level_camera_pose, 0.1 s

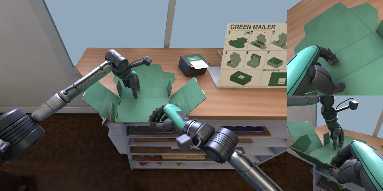R 33 407 261, -61 77 20, -16 -37 91, 0, tips 16 37 124, 21 50 124, 4 50 125, -12 49 121, -28 49 109. L -35 449 452, 19 96 -22, -3 -22 -98, 52, tips 15 -13 125, 23 -80 126, 6 -81 125, -10 -40 66, -21 -39 60. Base. Head 0 42. Camera 475, 0 72 69, 100 0 0
R508602315439577520484463591000t500500500i500500500m500500500r500500500l500500500 L491612363519596478497478402052t500500500i500500500m500500500r500500500l500500500 B500500500 E500500

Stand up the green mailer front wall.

R508596319439579510484475596000t502527488i499491496m501493496r501496498 L491614363517593467492468406060m501486503
